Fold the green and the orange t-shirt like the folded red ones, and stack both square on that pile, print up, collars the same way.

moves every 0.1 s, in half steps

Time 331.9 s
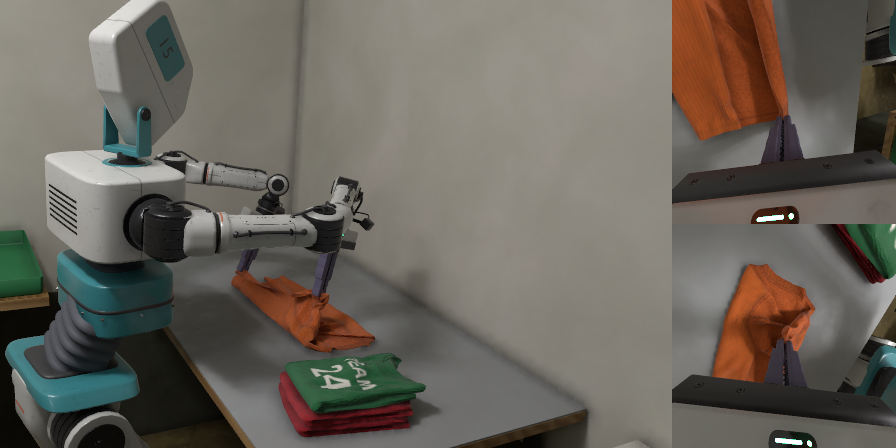C516 R499661651481596479434472430003e499601591 L443672716467593481422462450003e391602720

R521518512498490505500 L510510506496500506500
R519520511497492504500 L510512506496500506500
R517522512497492504500 L510512506499500507500
R516522510497492504500 L508512507498500505500
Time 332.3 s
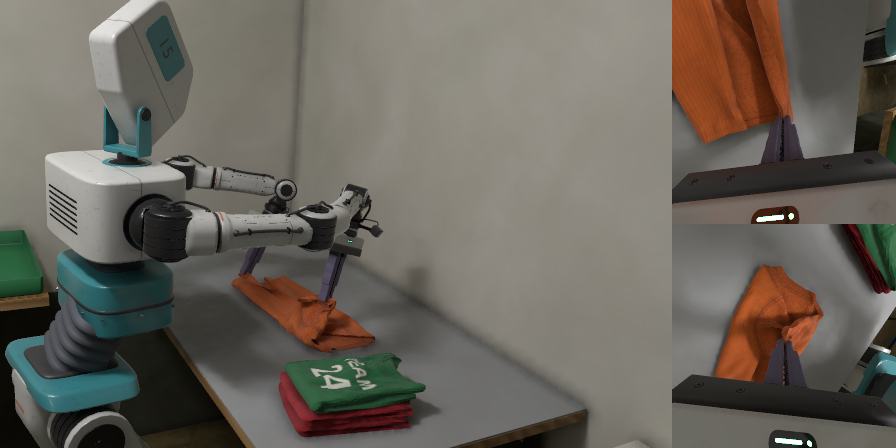C516 R504665653479595475440467427003e495602598 L446674717463590479424457451003e397604715

R513522509499492503500 L507510505498500505500
R511522508499494503500 L506510504498500505500
R507514505
R503504501500498500500
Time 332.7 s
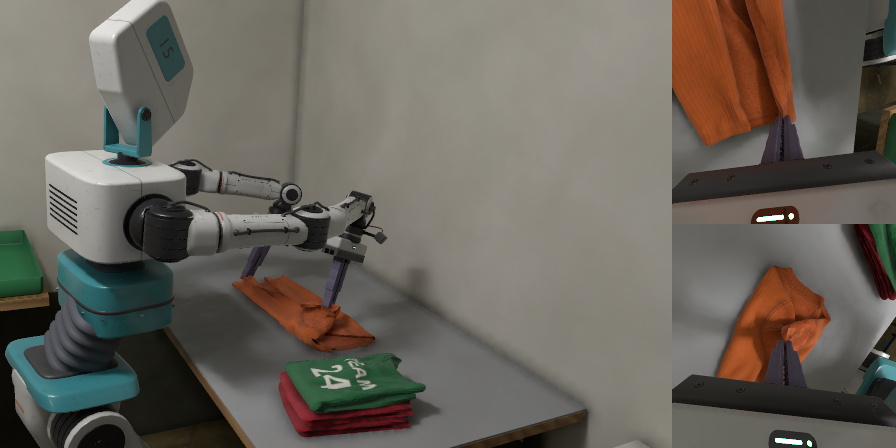C516 R505669655478594474443466425003e491604603 L447676718460589478425455451003e402606711

hold
L500500500
hold
L500500500498500501500
hold
